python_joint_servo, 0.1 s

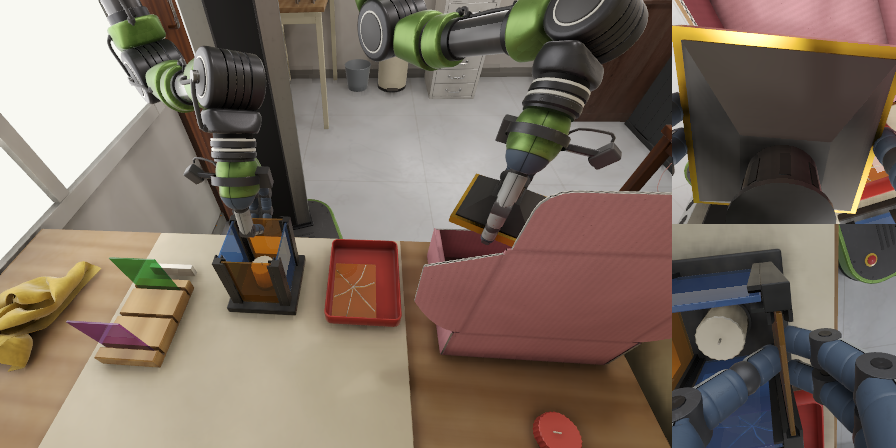R joints -27 13 98 -24 -87 -136, 527 -31 132, -11 4 -99, -93 34 12, 0, tips 0 -9 144, 12 6 147, -12 6 146. L joints 16 32 79 36 -92 121, 670 325 200, -1 0 -100, 64 -77 0, 107, tips 0 62 146, 12 -63 147, -12 -63 147. Torso joints 695. Base. Camera 936 15 547, -66 15 -74, 26 96 -4
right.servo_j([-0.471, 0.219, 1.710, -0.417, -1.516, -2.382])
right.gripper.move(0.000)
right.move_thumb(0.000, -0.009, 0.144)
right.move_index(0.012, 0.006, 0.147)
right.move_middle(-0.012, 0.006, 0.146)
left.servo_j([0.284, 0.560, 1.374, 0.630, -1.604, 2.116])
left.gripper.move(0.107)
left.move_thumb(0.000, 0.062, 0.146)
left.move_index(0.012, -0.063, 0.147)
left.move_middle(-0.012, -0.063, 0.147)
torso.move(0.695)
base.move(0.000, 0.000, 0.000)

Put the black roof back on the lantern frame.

right.servo_j([-0.471, 0.218, 1.711, -0.417, -1.516, -2.382])
right.move_thumb(0.000, -0.010, 0.144)
right.move_index(0.012, 0.008, 0.147)
right.move_middle(-0.012, 0.008, 0.146)
left.servo_j([0.283, 0.559, 1.378, 0.630, -1.606, 2.118])
left.gripper.move(0.092)
left.move_thumb(0.000, 0.043, 0.148)
left.move_index(0.012, -0.046, 0.149)
left.move_middle(-0.012, -0.046, 0.149)
